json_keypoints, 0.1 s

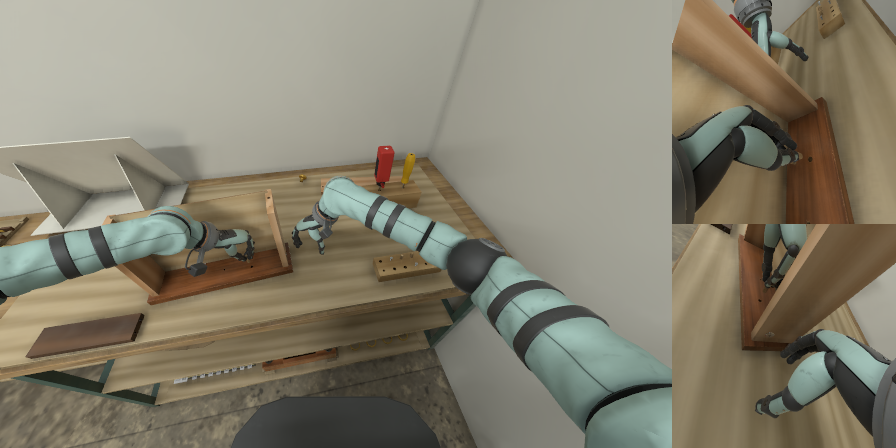R 512 73 71, -19 -5 -98, 44 89 -13, 62, tips 12 2 105, 18 76 105, 4 77 105. L 473 234 83, 3 -2 -100, -71 71 -3, 0, tips 13 -34 105, 18 -46 106, 3 -45 106. Base. Head 0 42. Camera 118 2 580, 69 0 -73, 0 -100 0
{"right": {"points": [534.5, 79.0, 188.3, 494.0, 36.4, 76.0, 529.7, 109.2, 65.3], "thumb": [12.3, 2.2, 104.6], "index": [17.5, 76.5, 105.4], "middle": [3.7, 76.8, 105.3]}, "left": {"points": [469.3, 236.3, 202.7, 465.7, 241.6, 82.5, 479.8, 227.4, 83.1], "thumb": [13.1, -33.7, 104.6], "index": [18.1, -45.8, 105.6], "middle": [3.3, -45.1, 106.0]}, "base": [0.0, 0.0, 0.000], "head": [-0.001, 0.732]}

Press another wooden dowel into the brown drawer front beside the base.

{"right": {"points": [534.6, 77.1, 188.7, 494.1, 34.5, 76.4, 529.8, 107.2, 65.7], "thumb": [12.4, 1.4, 104.9], "index": [18.0, 76.9, 105.2], "middle": [3.7, 76.7, 105.3]}, "left": {"points": [469.3, 234.5, 203.1, 465.7, 239.7, 82.8, 479.8, 225.5, 83.4], "thumb": [12.8, -39.2, 102.9], "index": [17.7, -42.8, 104.6], "middle": [3.6, -42.1, 104.7]}}
